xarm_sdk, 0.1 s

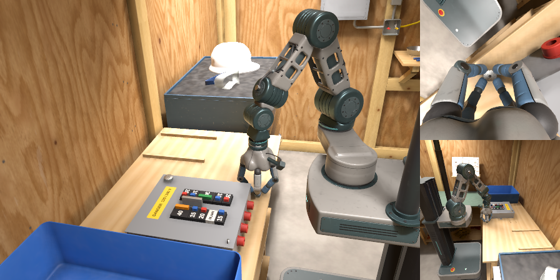R 331 7 20, 0 0 -100, 99 12 0, 25, tips 0 -22 158, 22 0 158, 0 23 158, -22 0 158. Base. Camera 202 931 704, 26 -84 -47, -96 -26 -6
arm.set_servo_cartesian([331.4, 6.6, 19.6, 179.9, 0.1, 96.9])
arm.set_gripper_position(134)
arm.move_thumb(0.0, -21.7, 158.1)
arm.move_index(21.6, 0.0, 158.5)
arm.move_middle(0.0, 22.6, 158.1)
arm.move_ring(-22.5, 0.0, 158.4)
base.move(0.0, 0.0, 0.0)

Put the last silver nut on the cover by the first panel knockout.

arm.set_servo_cartesian([331.4, 6.5, 20.1, 179.9, 0.1, 96.9])
arm.set_gripper_position(45)
arm.move_thumb(0.0, -12.5, 152.6)
arm.move_index(6.0, 0.0, 149.9)
arm.move_middle(0.0, 6.9, 149.6)
arm.move_ring(-7.5, 0.0, 149.8)
